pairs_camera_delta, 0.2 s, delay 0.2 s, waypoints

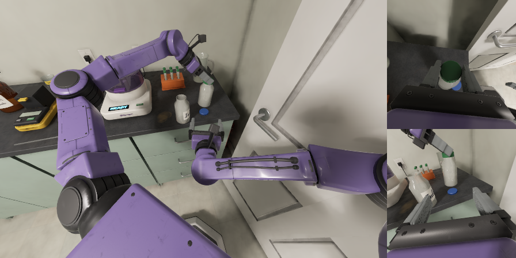R 51 -24 524, 8 -66 75, 100 6 -5, 94. L 69 -234 606, 71 37 60, 15 75 -64, 47. Camera 1357, 0 -65 -76

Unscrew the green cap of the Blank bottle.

R: position x=+0 y=-15 z=+13 | L: position x=-20 y=+72 z=-55 rotation rx=-0.7 ry=+18.4 rz=+14.9 grip=-10
